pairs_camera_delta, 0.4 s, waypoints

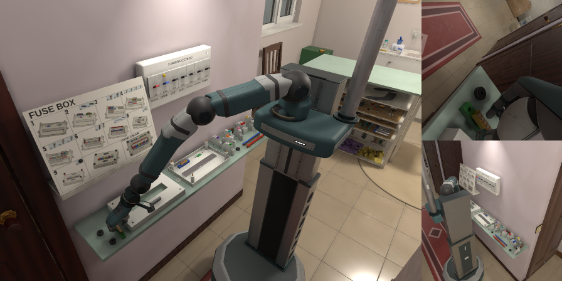R -370 346 1080, -18 62 76, -75 42 -52, 11, tips 15 28 124, 16 65 125, 6 44 74. Base. Camera 936, 3 -83 -56

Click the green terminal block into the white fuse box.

position x=+0 y=+5 z=+3 rotation rx=-0.2 ry=-0.2 rz=+0.1 grip=-1 thumb thumb_x=+0 thumb_y=+0 thumb_z=+0 index index_x=+0 index_y=+0 index_z=+0 middle middle_x=+0 middle_y=+0 middle_z=-1 | base forward=+0 left=+0 turn_left=+0.0
